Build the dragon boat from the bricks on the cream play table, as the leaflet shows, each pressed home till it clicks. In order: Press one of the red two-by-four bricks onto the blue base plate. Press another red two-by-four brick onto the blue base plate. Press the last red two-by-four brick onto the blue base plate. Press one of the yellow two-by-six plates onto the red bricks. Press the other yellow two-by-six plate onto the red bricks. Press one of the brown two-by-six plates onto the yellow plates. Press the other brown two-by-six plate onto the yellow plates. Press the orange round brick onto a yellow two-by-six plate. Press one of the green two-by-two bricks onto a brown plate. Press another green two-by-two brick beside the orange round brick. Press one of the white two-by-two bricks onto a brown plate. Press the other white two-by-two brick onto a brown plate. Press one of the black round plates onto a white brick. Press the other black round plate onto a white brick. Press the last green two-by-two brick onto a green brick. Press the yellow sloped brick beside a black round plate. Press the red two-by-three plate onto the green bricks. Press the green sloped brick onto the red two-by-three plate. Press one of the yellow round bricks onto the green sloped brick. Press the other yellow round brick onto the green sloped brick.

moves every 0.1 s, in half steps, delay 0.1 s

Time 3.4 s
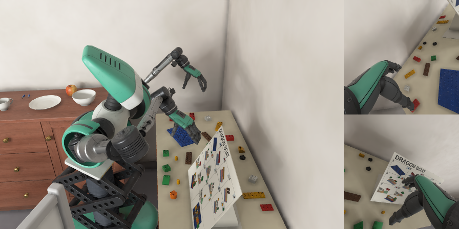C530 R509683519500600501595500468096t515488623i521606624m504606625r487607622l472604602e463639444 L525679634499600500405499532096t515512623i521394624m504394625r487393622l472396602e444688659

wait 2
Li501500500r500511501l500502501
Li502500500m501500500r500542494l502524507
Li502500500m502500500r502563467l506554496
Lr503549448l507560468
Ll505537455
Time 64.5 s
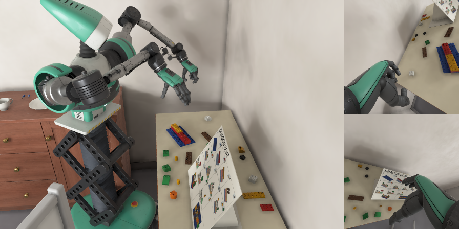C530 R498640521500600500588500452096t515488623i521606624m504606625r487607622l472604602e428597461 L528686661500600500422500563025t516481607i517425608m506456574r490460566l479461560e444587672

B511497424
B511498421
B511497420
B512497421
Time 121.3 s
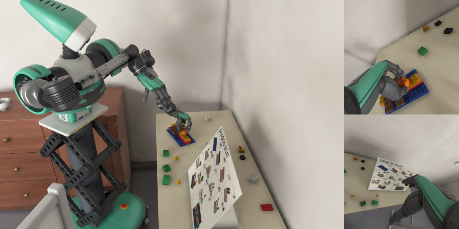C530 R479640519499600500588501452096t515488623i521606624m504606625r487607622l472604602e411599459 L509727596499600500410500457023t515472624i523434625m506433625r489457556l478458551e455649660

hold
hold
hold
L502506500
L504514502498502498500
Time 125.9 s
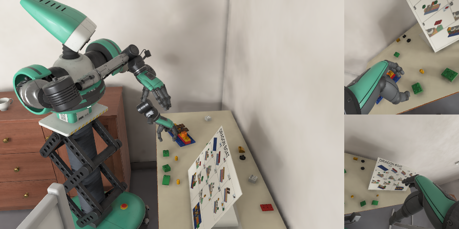C530 R479640519499600500588501452096t515488623i521606624m504606625r487607622l472604602e411599459 L487721566499600500401499487050t515486624i523421625m506420625r490460565l478460558e456664648

L494542496l500500501
L498528500
hold
L500502500500502500500
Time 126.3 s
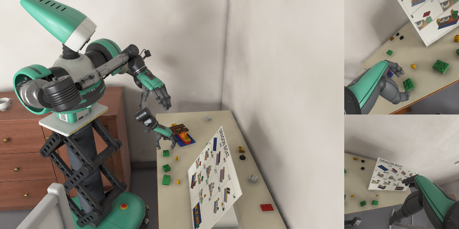C530 R479640519499600500588501452096t515488623i521606624m504606625r487607622l472604602e411599459 L485731564499600500400499491050t515486624i523421625m506420625r490460566l479461559e454668646

L500500500
hold
hold
L502512502t500497500i500503500m501503500
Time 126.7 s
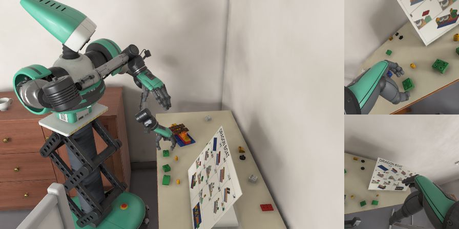C530 R479640519499600500588501452096t515488623i521606624m504606625r487607622l472604602e411599459 L485731564499600500400499492050t515486624i523421625m506420625r490460566l478461560e454667647

L504526502t500496500i500502500m500502500
L504530502t501486499i500506500m500506499r500500498l501500498
L500526500t500498500i500501500m500501500r500500501l501500500
L498516500t500503500r500500501
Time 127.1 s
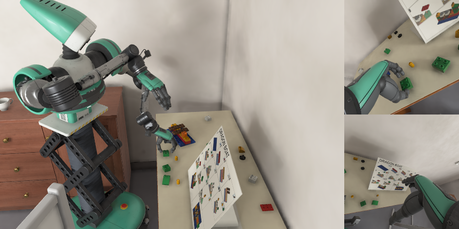C530 R479640519499600500588501452096t515488623i521606624m504606625r487607622l472604602e411599459 L486737564499600501400499492038t516477624i523425625m506425625r490460565l479461559e453669646

L500508500
hold
hold
hold
L500498500500502500500
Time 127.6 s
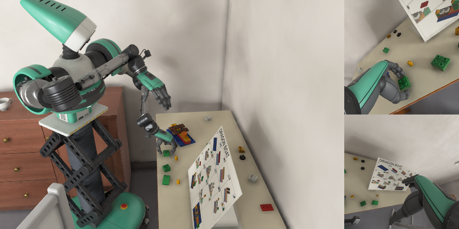C530 R479640519499600500588501452096t515488623i521606624m504606625r487607622l472604602e411599459 L485738564499600500400499492044t515483624i523424625m506423625r490460566l479461559e452669646

Le472516504
L498500498e448532502
Le442536499
Le440536495
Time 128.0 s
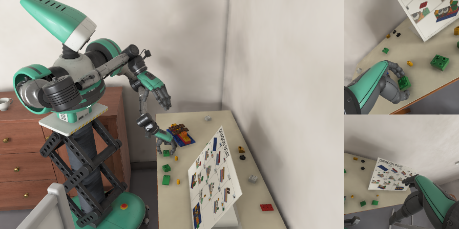C530 R479640519499600500588501452096t515488623i521606624m504606625r487607622l472604602e411599459 L485738564499600500400499493044t515483624i523424625m506423625r490460566l479461559e447673646

L500498500e436538493
Le432536487
L500500500e440530485
Le468514490
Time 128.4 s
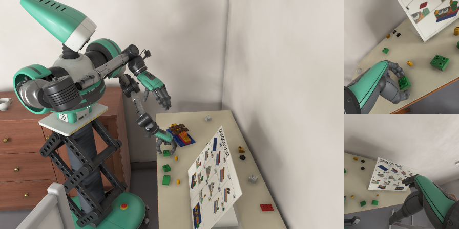C530 R479640519499600500588501452096t515488623i521606624m504606625r487607622l472604602e411599459 L485738564499600500400499493045t515483624i523424625m506423625r490460566l479461559e433681644

hold
hold
hold
Lt500495501i500506500m500505500
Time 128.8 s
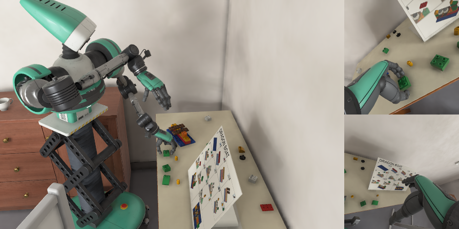C530 R479640519499600500588501452096t515488623i521606624m504606625r487607622l472604602e411599459 L485738564499600500400499493045t515483624i523424625m506423625r490460566l479461559e429682642

L500500502t500489501i500511500m500511500
Lt500489500i500512500m500512500
L500496500t500498500i500501500m500501500
L500484500t501488497i499505498m500504498r500500499l500500499
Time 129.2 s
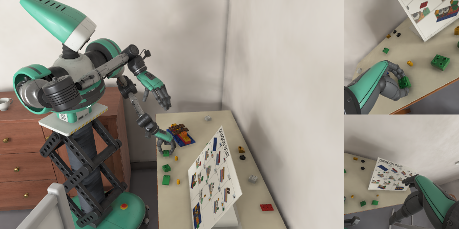C530 R479640519499600500588501452096t515488623i521606624m504606625r487607622l472604602e411599459 L485738565499600500400499493029t515476625i524433626m506432626r490460566l479461559e429682643

L500470504t503471490i498513496m499511495r500500497l500500497
L504458520500494500500t505459481i498521492m499519491
L508452540500490500500r500500497l501500497
L511458566500488500500t504461482i497523492m499521491r500500497
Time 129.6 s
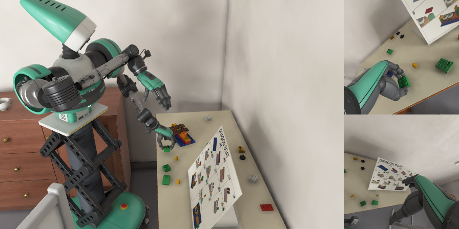C530 R479640519499600500588501452096t515488623i521606624m504606625r487607622l472604602e411599459 L486731568499600500401499490025t515472624i524432625m506432625r490460563l479461557e430681644

L515468584500486500500r500500497l500500498
L517478592500484500500r500500497l500500498
L517486594500484500500e489442562
L517490596502484500500t504462483i499522492m501519492r500499497l500499498
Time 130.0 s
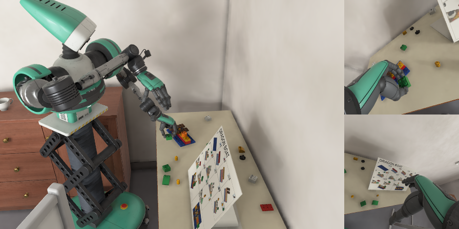C530 R479640519499600500588501452096t515488623i521606624m504606625r487607622l472604602e411599459 L489725589499600499403499477025t515473624i522433625m505433625r490460560l479460554e427669660

L517492596502484500500
L517494596500484500500t504464484i498521493m500518493l500499498
L517494594500484500500i496520493r500499499
L517496590502484500500t504466486i496519494m498518493r500499499l500499499
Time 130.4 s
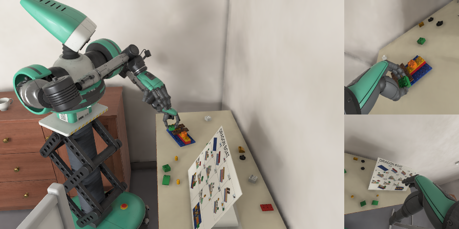C530 R479640519499600500588501452096t515488623i521606624m504606625r487607622l472604602e411599459 L492724607499600499406499467025t515473624i524433625m507432625r490459557l478459552e422659668

L517500584502486500500i497519494m499517493l500499499e464474516
L513506570502488500500t504467486r499499499e472482510
L509510554502492500500e478490504
L506516530e490496502
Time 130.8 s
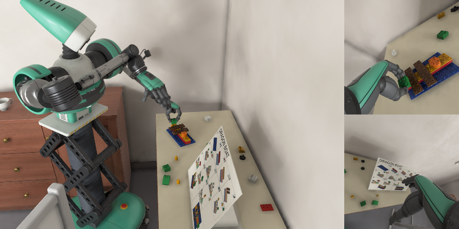C530 R479640519499600500588501452096t515488623i521606624m504606625r487607622l472604602e411599459 L495724624499600500409499458025t515473624i523433625m506433625r490458556l478458551e414653671

L502518510500498498500t503468487i498518494m499516493r500499499e498502500
L500512502
hold
hold
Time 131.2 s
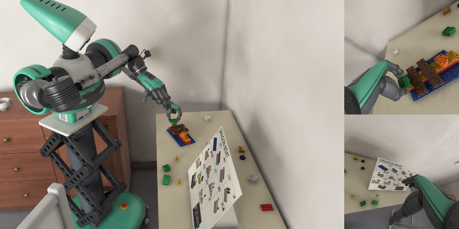C530 R479640519499600500588501452096t515488623i521606624m504606625r487607622l472604602e411600459 L496727627500600500410500457025t515473624i523433625m506433625r490457556l478458551e412653671

hold
hold
L502508498
L504514496500498500500
L502514498
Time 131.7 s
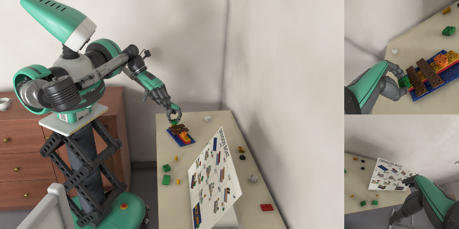C530 R479640519499600500588501452096t515488623i521606624m504606625r487607622l472604602e411599459 L496728627500600500410500457025t515473624i523433625m506433625r490457556l478458551e413654671

L500510500500498500500
hold
hold
hold
hold
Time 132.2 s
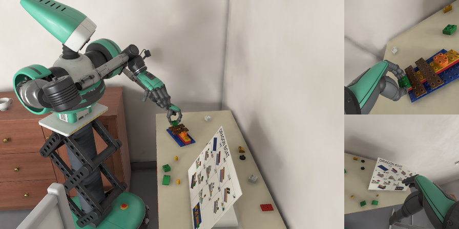C530 R479640519499600500588501452096t515488623i521606624m504606625r487607622l472604602e411599459 L496730627500600500410500456025t515473624i523433625m506433625r490457556l478458551e413655670

hold
L500508500
L500514500
L500518500
L500520500t504466486i498518494
L498518500
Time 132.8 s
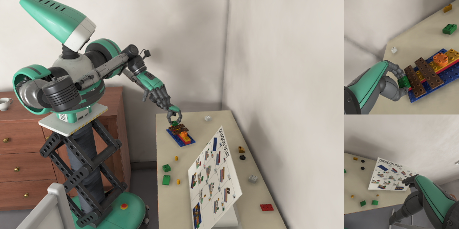C530 R479640519500600500588500452096t515488623i521606624m504606625r487607622l472604602e411599459 L496731627500600500410500456025t514474624i523433625m506433624r490457556l478458551e414656670

L498516500t505463484i498519494m500517493
L498512500t505462483
L498506500i499520493m499518493
L500502500t505462483
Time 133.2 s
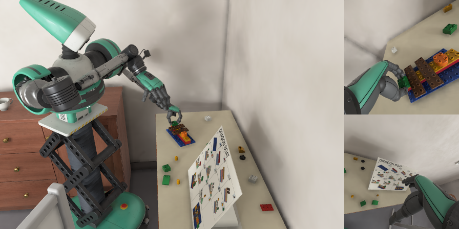C530 R479640519500600500588500452096t515488623i521606624m504606625r487607622l472604602e411600459 L496731627500600500410500456025t515473624i523433625m507433624r490457556l478458551e413656670

L500500500
Lt504463484
Lt504464485i497519494m500517493
hold
Lt504465486i497518494m500516493
hold
Lt504467487m499516494
Li497517494
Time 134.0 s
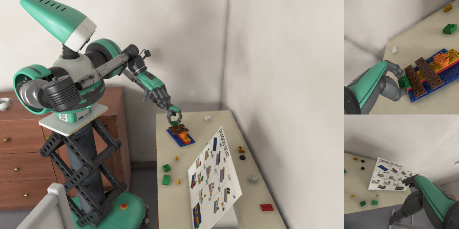C530 R479640519499600500588501452096t515488623i521606624m504606625r487607622l472604602e411599459 L496731627500600500410500456026t515474624i523433625m507433625r490457556l478458551e413656670

Lt503467487
Lt502475491i498513496m499512495
L500500500t501491498i500505499m500504499
L498498500t500501500i501500500m500499500
Lt500501500i501499500
L500496500t500501500i500498500m500498500
L502484500t500501500i500498500m500498500e504490504
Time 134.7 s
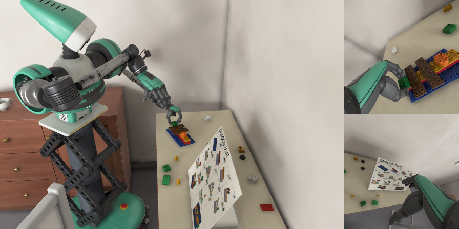C530 R479640519499600500588501452096t515488623i521606624m504606625r487607622l472604602e411599459 L496731626500600500410500456030t515476624i524432625m507431625r490457556l478458551e413656670

L504472496t500506500i500495500m500495500r500501501l500501501e506488506
L512468474t500511500i500490500m500489500r500501502e524500500
L522472448t500509500m500491500r500502506l501502505e550516490
L533480426t500504500m500495500r500501504l501501504
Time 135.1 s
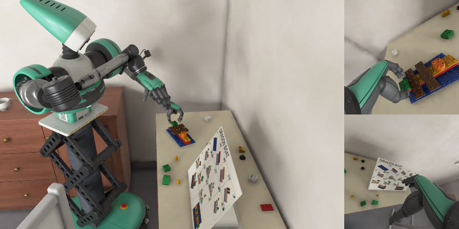C530 R479640519500600500588500452096t515488623i521606624m504606625r487607622l472604602e411599459 L499725621500600500410500456049t515485624i524422625m507421625r490459558l478460553e419656670

L541490412l501501506
L543496408r500499504
L539500408l500501503
L533502406
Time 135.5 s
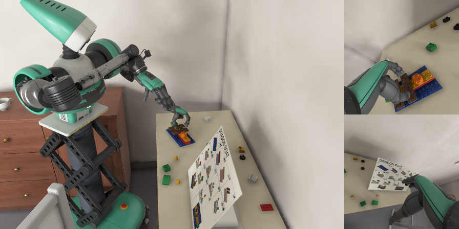C530 R479640519499600500588500452096t515488623i521606624m504606625r487607622l472604602e411599459 L508724601499600500410499456051t515486624i524421625m507420625r490459564l479461559e435667659

L527502402r500500502l500500501
L515502398
L503502398r500501501
L489502400r500501501
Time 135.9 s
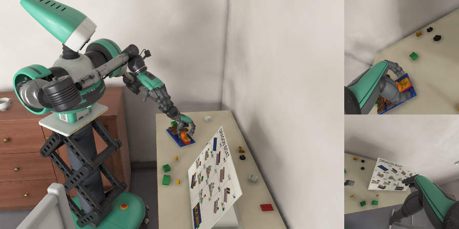C530 R479640519499600500588500452096t515488623i521606624m504606625r487607622l472604602e411599459 L512724582499600500410499456051t515486624i524421625m507420625r490459565l478461559e442676645

L475504402
L459504406e507524430
L449504410
L445504414500502500500
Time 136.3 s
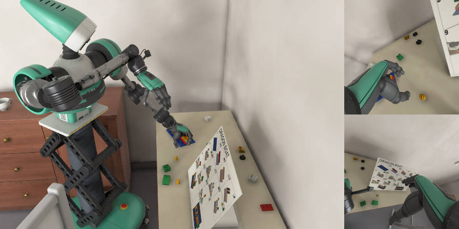C530 R479640519499600500588501452096t515488623i521606624m504606625r487607622l472604602e411599459 L505725560499600500410500456051t515486624i524421625m507420625r490460566l478461560e445684628

L441506419
L441508423
L443510429e487512442
L453512440e490508454
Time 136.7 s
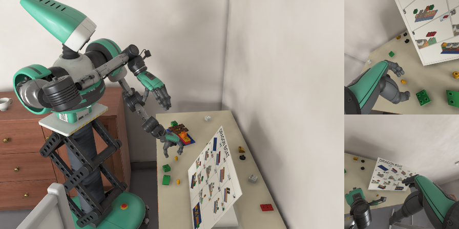C530 R479640519499600500588501452096t515488623i521606624m504606625r487607622l472604602e411599459 L493727542499600500410499457051t515486624i524421625m507420625r490460566l478461560e442688614

L466516454e490506464
L480520474
L492520490
L496514498
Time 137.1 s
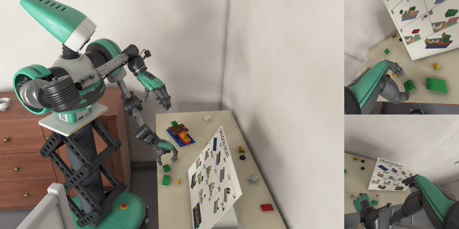C530 R479640519499600500588501452096t515488623i521606624m504606625r487607622l472604602e411599459 L487731534499600500410500457051t515486624i524421625m507420625r490460566l478461560e440690605

hold
hold
hold
hold
L500512502t500498500i500501500m499500500
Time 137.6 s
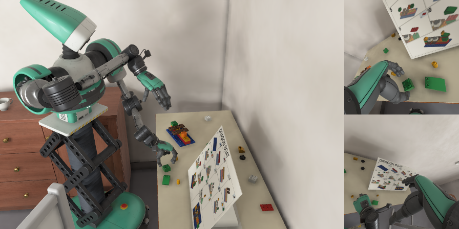C530 R479640519499600500588501452096t515488623i521606624m504606625r487607622l472604602e411599459 L486732534499600500410499457051t515486624i524421625m507420625r490460566l478461560e440690605

L500526504500502500500t500491499i500504499m499504499r500500499l501500499
L500528502t500498500i500502500m500502500r500500499l501500500
L500524502t500493500i500504500m500503500
L498516500t500502501i500500501m500501501r500500501
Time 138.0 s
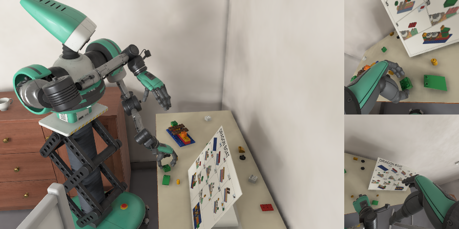C530 R479640519499600500588501452096t515488623i521606624m504606625r487607622l472604602e411599459 L486737534499600500409499458043t515481624i524424625m506423625r490460565l479461559e439690606

Lt500502500
L500502500i500499500
hold
hold
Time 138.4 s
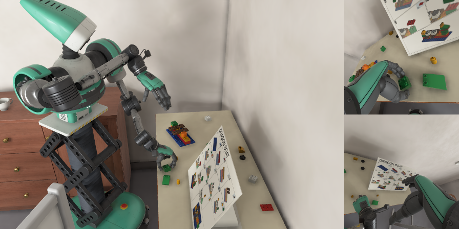C530 R479640519499600500588501452096t515488623i521606624m504606625r487607622l472604602e411599459 L486738534499600500409499458044t515483624i524424625m506424626r490460566l479461560e439690606

hold
L500498500t500494500i500506500m500506500
L500498498t500489500i500512500m500512500
Lt500488500i500512500m500512500
L502496500t500497499i500502499m500502499
L502484504t502481494i499507497m500507496r500500498l500500498
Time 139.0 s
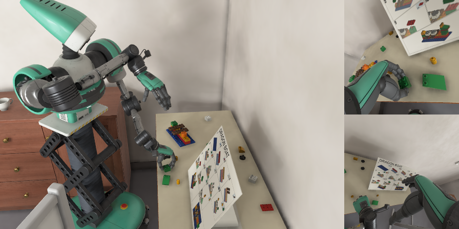C530 R479640519499600500588501452096t515488623i521606624m504606625r487607622l472604602e411599459 L486738534499600500409499458028t515476625i524433626m506433626r490460566l479461560e439690606

L504470512t504466487i498515495m499515493r500500497
L516466534t505460482i497520493m499519491r500500497l501500497
L529466558t504462483r500500497e516490550
L539470578t504461483i497522493m499521491r500500497l501500497e517486568
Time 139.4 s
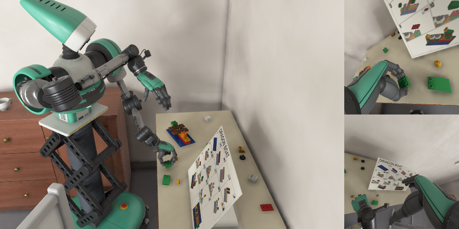C530 R479640519499600500588501452096t515488623i521606624m504606625r487607622l472604602e411599459 L488733538499600500409499458025t515473623i524433625m506433625r490460564l479461557e440690609

L545476588r500500497e513482574
L547480592t504461482i498520493r500500497l500500498e509478576
L549482594500498500500t504462483i498519493m500519492r500500497l500500498e507474576
L549484594t504463484i498518493m501518492l500499498e505470574
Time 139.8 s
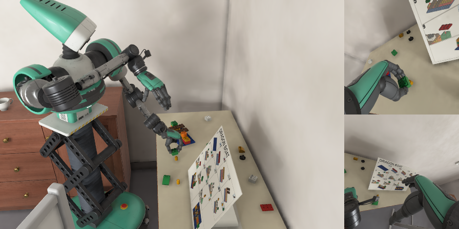C530 R479640519499600500588501452096t515488623i521606624m504606625r487607622l472604602e411599459 L499727559499600500409499458025t515473624i524434625m505433625r490460560l479461554e442684629

L547486592t504465485i498517494m500517493r500499498l500499498e503466572
L545488590t503466486
L543490586502500500500l500499499
L539496572t503467487i497517495m500516494r499499499
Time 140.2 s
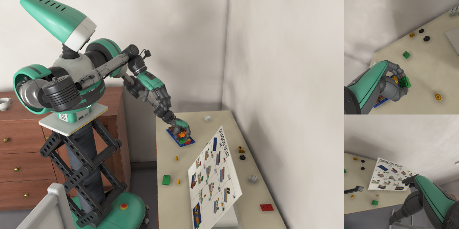C530 R479640519499600500588501452096t515488623i521606624m504606625r487607622l472604602e411599459 L508725577499600500410499457025t515474624i524433625m506433625r491459557l479460552e442679641

L531504556
L516512534r500499499l500499499
L506516514t503468487i498517494r500498499
L500512504t503469488i498516495
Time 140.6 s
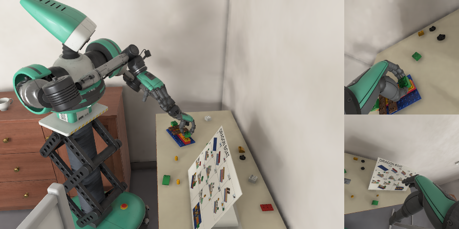C530 R479640519499600500588501452096t515488623i521606624m504606625r487607622l472604602e411599459 L514726589499600500410499457026t515473624i524433625m506433625r490459557l478459551e442674648

Lm499516494
hold
L500500500
Lt503470489m500515494
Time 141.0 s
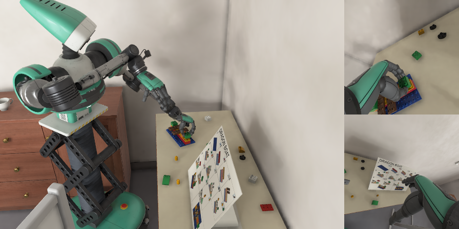C530 R479640519499600500588501452096t515488623i521606624m504606625r487607622l472604602e411599459 L514727590499600500410499457026t515473624i523433625m506433625r490457556l478458551e441674648

hold
hold
L496506500498500496500
L494512500498498494500
